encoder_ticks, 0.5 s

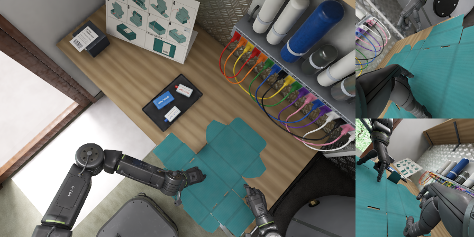R joints 48 37 -52 68 120 -43 -71, 626 -136 63, 23 47 -85, 43 74 52, 28, tips 13 11 90, 13 67 91, 5 37 62, -8 34 56, -18 33 50. L joints 60 35 -83 102 39 -55 44, 522 44 17, 0 0 -100, -85 53 0, 60, tips 12 11 103, 13 -87 105, 5 -37 62, -8 -34 55, -18 -33 51. Torso joints 706. Base. Camera 492 118 1059, 16 15 -98, 70 -72 0
2593,2468,1451,2817,3410,1560,1242,28,13,11,90,13,67,91,5,37,62,-8,34,56,-18,33,50,2733,2444,1099,3206,2491,1419,2547,60,12,11,103,13,-87,105,5,-37,62,-8,-34,55,-18,-33,51,706,0,0,2048

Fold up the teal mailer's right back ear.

2607,2330,1550,2507,3497,1375,955,28,13,11,90,13,68,91,5,37,63,-8,34,56,-18,33,51,2664,2459,1105,3255,2271,1434,2630,60,13,11,103,13,-89,103,5,-37,62,-8,-34,55,-18,-33,51,706,0,0,2048
